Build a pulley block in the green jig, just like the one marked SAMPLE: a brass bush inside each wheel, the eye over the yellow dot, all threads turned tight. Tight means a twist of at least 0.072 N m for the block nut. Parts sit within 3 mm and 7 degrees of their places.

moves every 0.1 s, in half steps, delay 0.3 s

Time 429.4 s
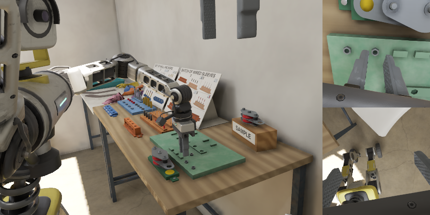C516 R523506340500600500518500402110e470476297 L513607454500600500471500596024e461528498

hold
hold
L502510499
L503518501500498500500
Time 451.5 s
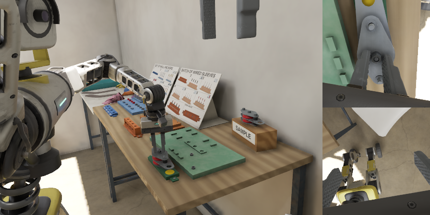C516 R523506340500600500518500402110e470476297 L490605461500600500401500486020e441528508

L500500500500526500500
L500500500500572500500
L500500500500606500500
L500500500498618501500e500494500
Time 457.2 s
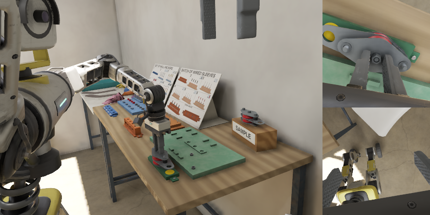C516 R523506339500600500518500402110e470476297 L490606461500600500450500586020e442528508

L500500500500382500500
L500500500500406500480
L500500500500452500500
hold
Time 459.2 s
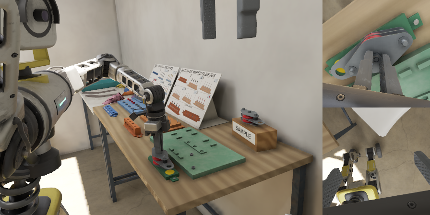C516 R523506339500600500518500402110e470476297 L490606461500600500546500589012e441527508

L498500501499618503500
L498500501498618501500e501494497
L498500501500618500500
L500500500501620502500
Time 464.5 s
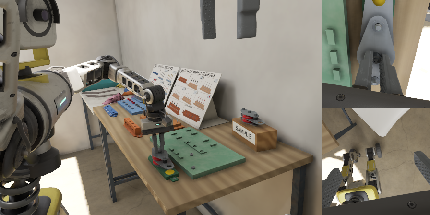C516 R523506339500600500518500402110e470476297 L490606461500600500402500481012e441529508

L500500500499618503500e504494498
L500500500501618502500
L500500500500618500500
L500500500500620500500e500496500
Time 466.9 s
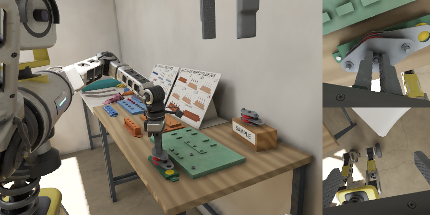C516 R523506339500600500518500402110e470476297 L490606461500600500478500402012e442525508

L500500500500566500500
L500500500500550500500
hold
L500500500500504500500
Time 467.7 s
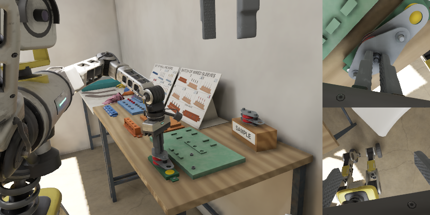C516 R523506339500600500518500402110e470476297 L490606461500600500445500417012e442526508

hold
hold
L500500500500494500500
L500500500500462500500
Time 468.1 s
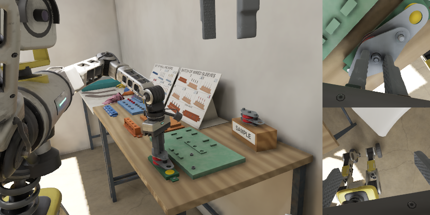C516 R523506339500600500518500402110e470476297 L490606461500600500445500417020e442526508

L500500500500426500500e500496500
L501500502500408500500
L500500500500406500500
L500500500500406500500
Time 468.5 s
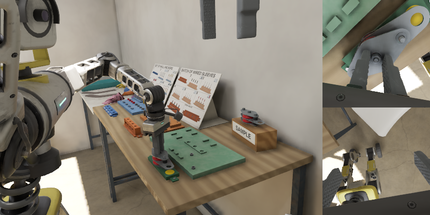C516 R523506339500600500518500402110e470476297 L490606461500600500454500411020e442526508

L498500501502412499480e500498500
L500498500502444499500
L500498500500480500500
hold
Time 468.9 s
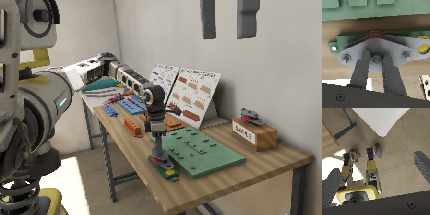C516 R523506339500600500518500402110e470476297 L490606461500600500512500401020e442526508

L500498500500506500500
L500498500500534500500
L500498500500562500500
L500498500500548500500
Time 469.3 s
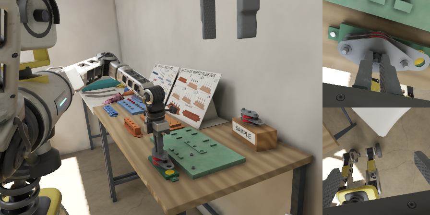C516 R523506340500600500518500402110e470476297 L490606461500600500544500410012e442526508

L500498500500520500500
hold
hold
hold
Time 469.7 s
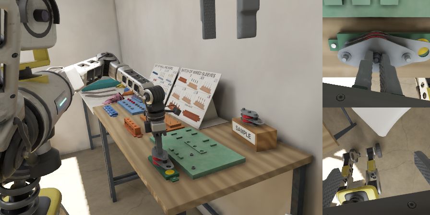C516 R523506340500600500518500402110e470476297 L490606461500600500518500402012e442526508

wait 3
L500496500
hold
hold
L500496500500528500500
L500496500500556500500
L500496500500566500500e505492496
L500496500500562500500
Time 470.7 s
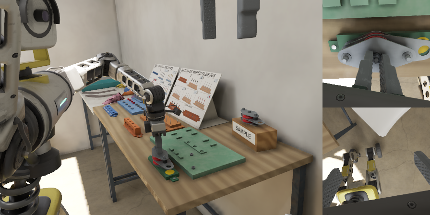C516 R523506340500600500518500402110e470476297 L490606461500600500515500401012e442526508

L500498500500542500500
hold
hold
hold
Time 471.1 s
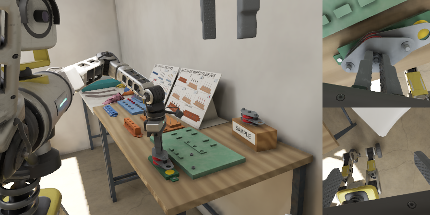C516 R523506339500600500518500402110e470476297 L490606461500600500474500404013e442525508

L500498500500502500510
L500498500500502500509
hold
hold
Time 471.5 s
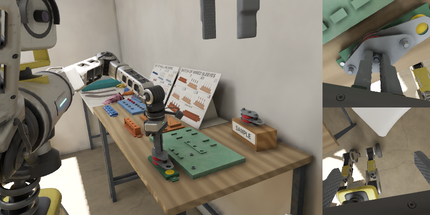C516 R523506340500600500518500402110e470476297 L490606461500600500467500406013e442525508

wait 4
L500502500
hold
hold
hold
L500490500500488500500
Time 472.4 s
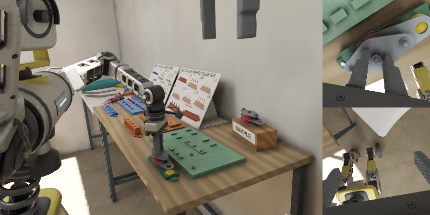C516 R523506339500600500518500402110e470476297 L490606461500600500466500406022e442525508

L504480500500470500500
L517480503502436499500
L530488508502404499503
L540496510500390500500e524492491
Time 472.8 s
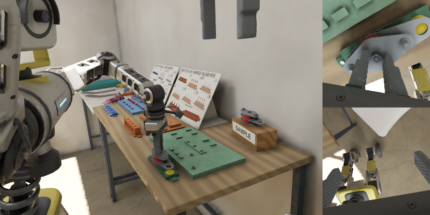C516 R523506340500600500518500402110e470476297 L490605461500600500472500404022e442525508

L544500510500386500500e528490489
L548504513500386500500e533492485
L548506513500386500500
L550506512501386497500
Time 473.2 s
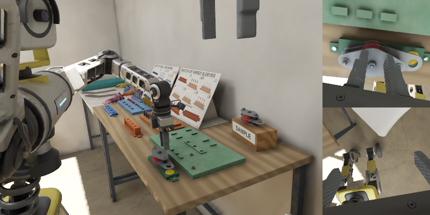C516 R523506340500600500518500402110e470476297 L497602462500600500540500408025e444524507

L550508512501386497500
L548512513500386500500
L548512513500386500500e535498480
L544512510501386497500
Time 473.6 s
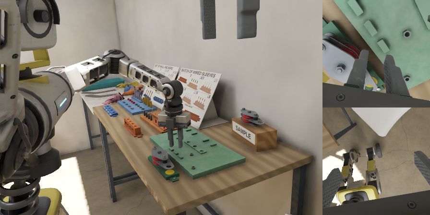C516 R523506340500600500518500402110e470476297 L506604464500600500591500459025e451523503

L542512509501390497500
L528512507502408499500
L516512506502434499500
L505512502500464500500
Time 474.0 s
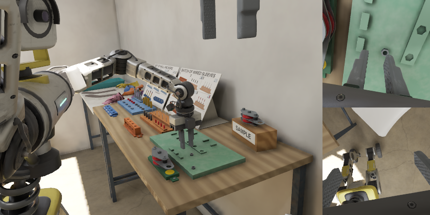C516 R523506339500600500518500402110e470476297 L518606467500600500587500550025e458524499

L502512499
hold
hold
hold
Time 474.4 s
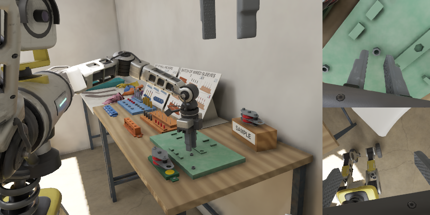C516 R523506340500600500518500402110e470476297 L521609468500600500559500581025e462526497

L499510503
L499520503
L500524500
L500520500
L500516500
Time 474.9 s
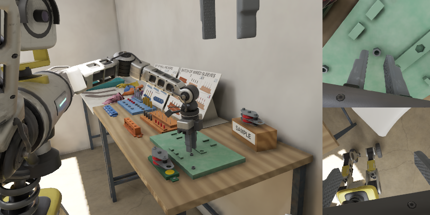C516 R523506339500600500518500402110e470476297 L521610468500600500559500581025e462526497

L500510500
L500504500
hold
L500500500499498498475
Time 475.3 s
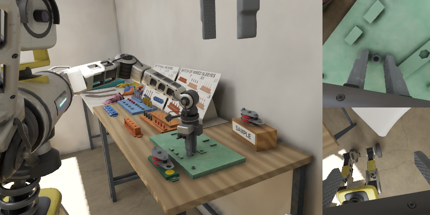C516 R523506339500600500518500402110e470476297 L521615468499600500559500581025e463528496

hold
hold
hold
hold
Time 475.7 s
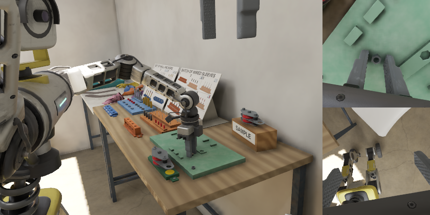C516 R523506339500600500518500402110e470476297 L521615468500600500559500581016e463529496

hold
L496492500501484502500
L491484500502462499500
L477478502502434499500e481476511
L462474504500410500500e469480519
L453474504500400500500e457494526
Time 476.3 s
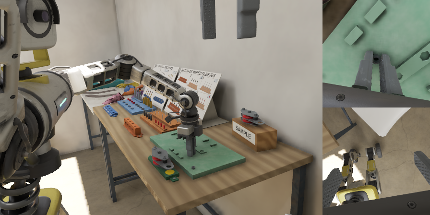C516 R523506340500600500518500402110e470476297 L521615468500600500555500584012e462528497

L449476504500398500500e450502530
L445476505500396500500e452494524
L444478504500396500500
L444480504500398500500
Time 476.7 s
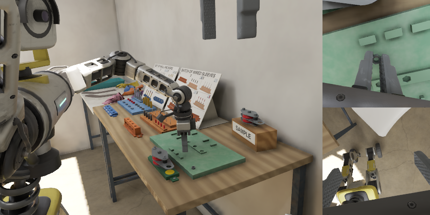C516 R523506339500600500518500402110e470476297 L515610468500600500508500600012e456525501

L443482504500398500500
L443484504500396500500e445514519
L445486505501396502500
L452490505501398502500
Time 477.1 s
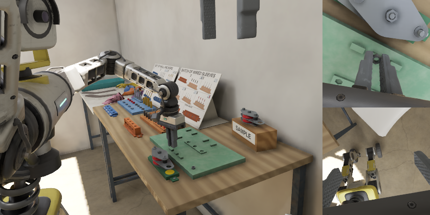C516 R523506339500600500518500402110e470476297 L503605469501600500437500578012e445524506

L457494502500402500500
L470500501500422500500
L483504501500444500500
L494508501500470500500
